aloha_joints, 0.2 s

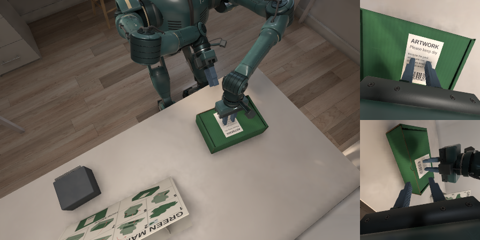R joints 115 6 -109 134 -127 100 43, 387 -14 145, 85 -4 -53, 52 -3 85, 40. L joints 106 4 -110 72 -78 73 63, 538 -22 87, 18 -1 -98, -4 -100 0, 24. Torso joints 274. Base. Camera 772 -330 836, -39 16 -91, 43 90 -2
[1.849, 0.077, -1.915, 1.264, -1.365, 1.279, 1.096, 0.22, 2.008, 0.101, -1.902, 2.340, -2.217, 1.748, 0.753, 0.37, 0.274, 0.000, 0.000, 0.000]

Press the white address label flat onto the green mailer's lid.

[1.841, 0.074, -1.917, 1.260, -1.366, 1.277, 1.095, 0.22, 2.007, 0.102, -1.903, 2.338, -2.218, 1.746, 0.752, 0.37, 0.274, 0.000, 0.000, 0.000]
